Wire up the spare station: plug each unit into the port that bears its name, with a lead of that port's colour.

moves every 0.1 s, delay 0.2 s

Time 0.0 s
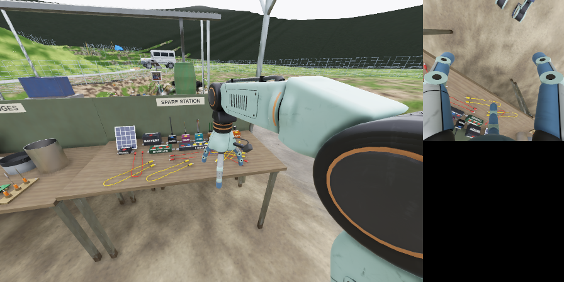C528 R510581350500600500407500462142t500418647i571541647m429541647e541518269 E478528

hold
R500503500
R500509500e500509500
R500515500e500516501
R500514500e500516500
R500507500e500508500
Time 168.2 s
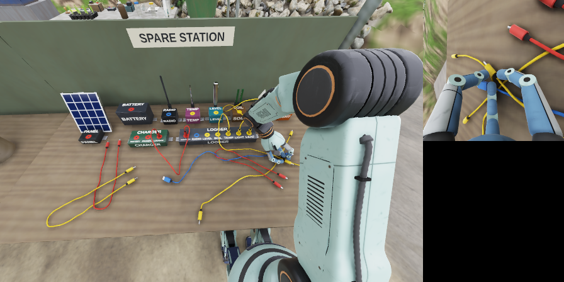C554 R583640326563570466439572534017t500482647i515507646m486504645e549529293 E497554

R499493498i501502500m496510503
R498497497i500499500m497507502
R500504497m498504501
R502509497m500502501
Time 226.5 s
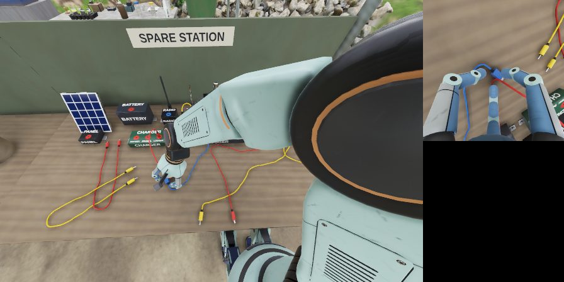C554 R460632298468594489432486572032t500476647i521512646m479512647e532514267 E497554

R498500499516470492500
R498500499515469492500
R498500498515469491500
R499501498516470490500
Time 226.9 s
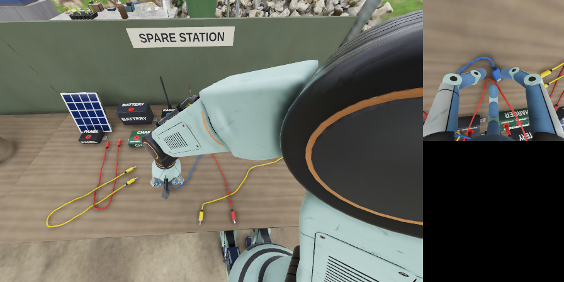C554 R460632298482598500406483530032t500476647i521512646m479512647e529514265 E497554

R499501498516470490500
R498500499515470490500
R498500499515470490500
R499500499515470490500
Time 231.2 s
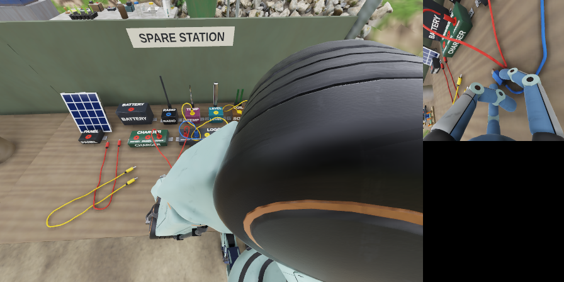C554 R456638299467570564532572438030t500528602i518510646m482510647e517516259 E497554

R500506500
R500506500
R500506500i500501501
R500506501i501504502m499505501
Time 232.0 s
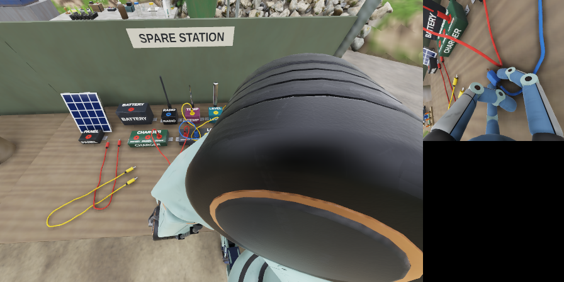C554 R456641299467569564532572438028t500528602i517506646m482506646e513519260 E497554

R499505501
R500502500499499500500
R500498500
R501494499
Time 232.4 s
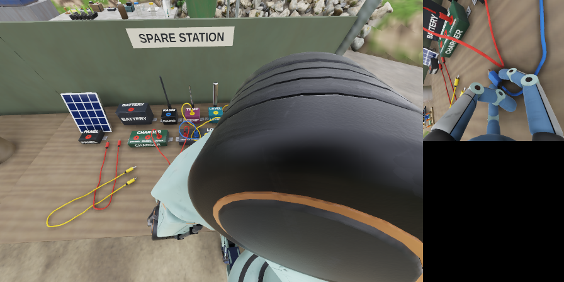C554 R456640299467569564531572438030t500528602i517510647m482511646e514518260 E497554

R501492499i501496498m499494499
R501495499i501487496m498484498
Ri499485496m500483497
Ri499497499m501496499
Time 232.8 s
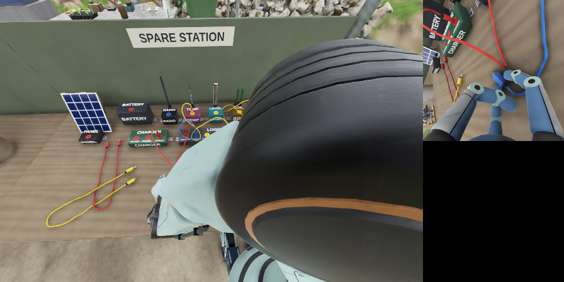C554 R456637299467570564532572438036t500528602i519516648m481516648e517516259 E497554

Ri499503501m501504500
Rm501505501
Ri500502501
hold
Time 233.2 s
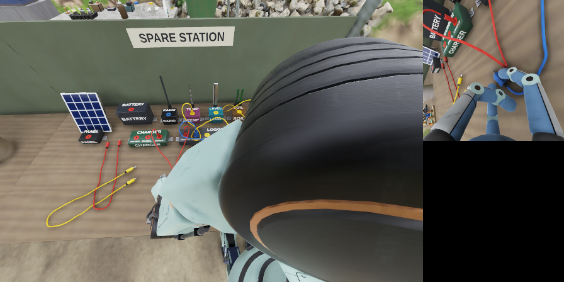C554 R456637299467570564532572438030t500528602i518509646m482508646e518516259 E497554

hold
R500499500
hold
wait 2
Ri495498500m505498500
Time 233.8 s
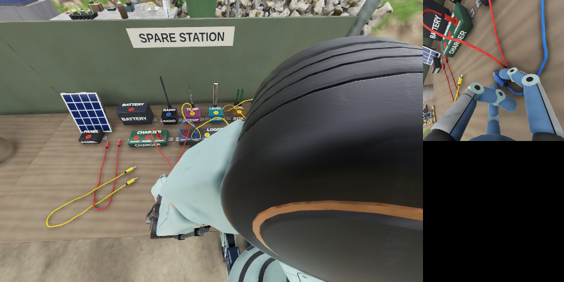C554 R456636299467570564532572438031t500528602i518510647m482510647e518516259 E497554

hold
Ri496498500m504498500
hold
hold
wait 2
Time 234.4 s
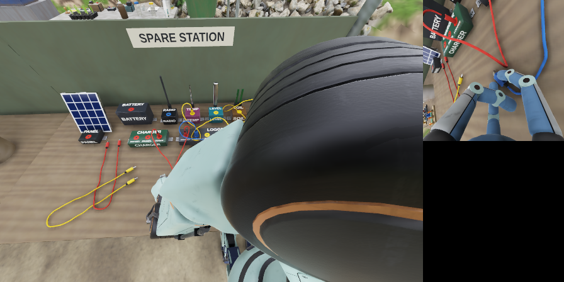C554 R456636299467570564532572438024t500528602i514508647m486508647e518516259 E497554

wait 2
R500504500501500500500
R500507499
R500507499
R500507499
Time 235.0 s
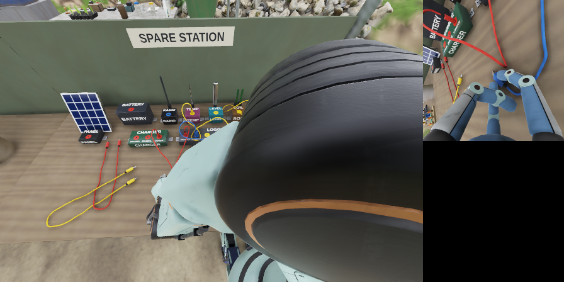C554 R456638299467569564532572439024t500528602i514508647m486508647e517516259 E497554

R500507500i499500500m502504500
R500507500m503507501
R500508501i497503500m502511502
R500509501i496505500m502517503
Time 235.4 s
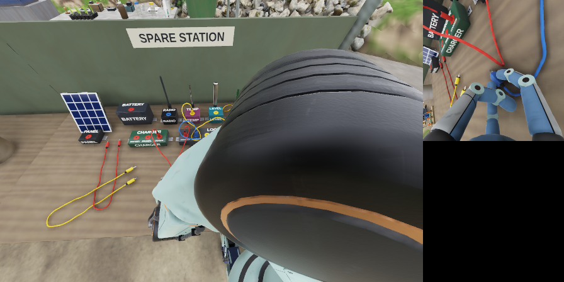C554 R456640299467569564532572439022t500528602i515506647m487503645e515518260 E497554

Ri494508500m500521504
R500508502i492511500m497523506
hold
hold
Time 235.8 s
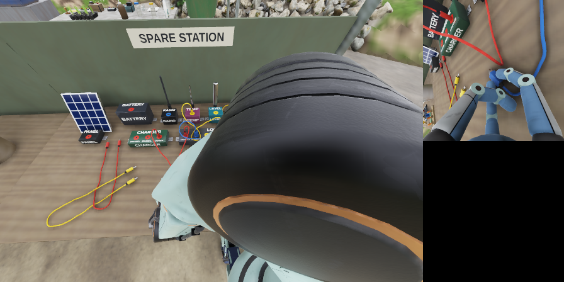C554 R456640299466569564531573439022t500528602i515505647m487501644e514518260 E497554

R500503501
R499497501500500498500
R499493501502500494500
R499491500504500490500i501498499m503499497
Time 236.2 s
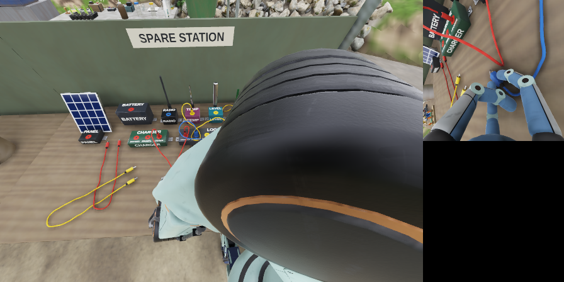C554 R456639299466569564532573439024t500528602i513508647m485506647e515518260 E497554

R499493499505500488500i505494499m505491495
R498495500506500489500i507490499m504488495
R498497500504501493500i503497500
Ri499501500
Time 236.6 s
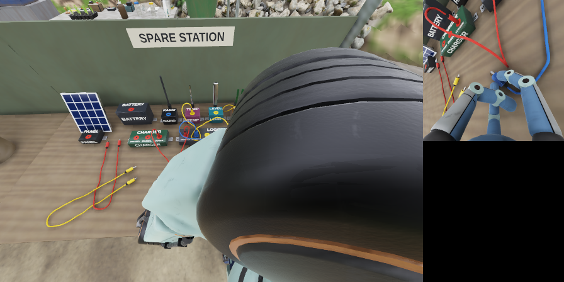C554 R456636299475569569542571444024t500528602i514507646m487508646e515517258 E497554

Ri498504501
Ri498503500
hold
hold
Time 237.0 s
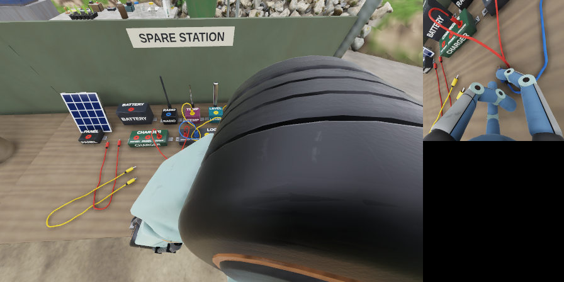C554 R456635299479568571544571445022t500528602i514507647m488505645e513518257 E497554

hold
R501500500499500500500
hold
hold
hold
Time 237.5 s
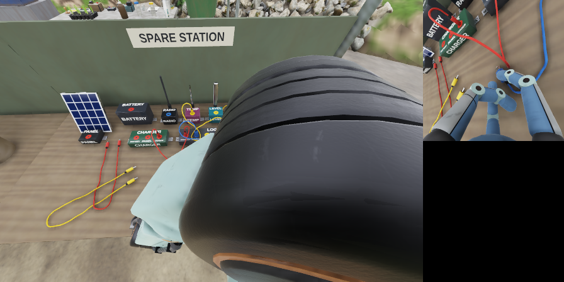C554 R456635299479568570544571445022t500528602i513508646m488505645e513517257 E497554

Ri505503500m496503499
Rm495505501
Rm495505502
hold
hold
